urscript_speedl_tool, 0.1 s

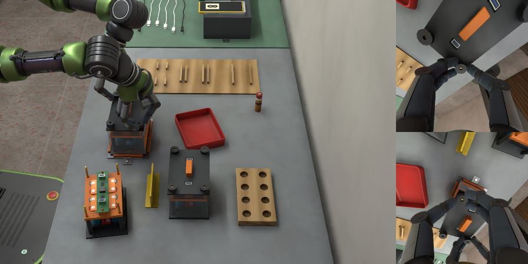R -155 882 975, -1 100 0, -87 -1 -49, 15, tips 0 -18 142, 12 13 146, -12 14 145. L -229 885 1095, 0 100 1, -77 1 -64, 16, tips 0 17 145, 12 -15 147, -12 -16 147. Base. Camera 1004, 0 69 73, 100 0 0

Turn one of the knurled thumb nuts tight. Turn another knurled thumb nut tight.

speedl(in_tool([-0.007, -0.005, -0.004, 0.02, 0.03, -2.17]), a=5) # right
rq_move(224) # right
set_thumb([0.000, 0.000, 0.000]) # right
set_index([0.000, 0.000, 0.000]) # right
set_middle([0.000, 0.000, 0.000]) # right
speedl(in_tool([0.006, 0.002, 0.001, -0.01, -0.01, -2.13]), a=5) # left
rq_move(204) # left
set_thumb([0.000, 0.000, 0.000]) # left
set_index([0.000, -0.017, -0.001]) # left
set_middle([0.000, -0.015, 0.000]) # left
set_base([0.000, 0.000, 0.00])
